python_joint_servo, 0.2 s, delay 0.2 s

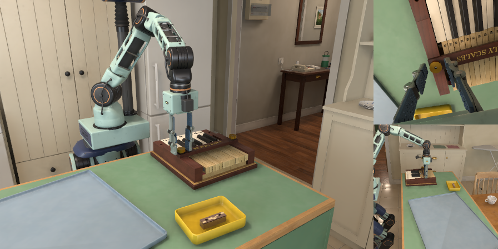R joints -47 33 -55 94 29 68 166, 523 74 104, -1 1 -100, 1 100 1, 42. Torso joints 303. Base. Camera 1254 -379 472, -79 52 -32, 55 84 0
arm.servo_j([-0.826, 0.580, -0.955, 1.646, 0.511, 1.190, 2.905])
arm.gripper.move(0.042)
torso.move(0.303)
base.move(0.000, 0.000, 0.000)

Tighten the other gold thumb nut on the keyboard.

arm.servo_j([-0.851, 0.482, -0.971, 1.628, 0.420, 1.261, 2.816])
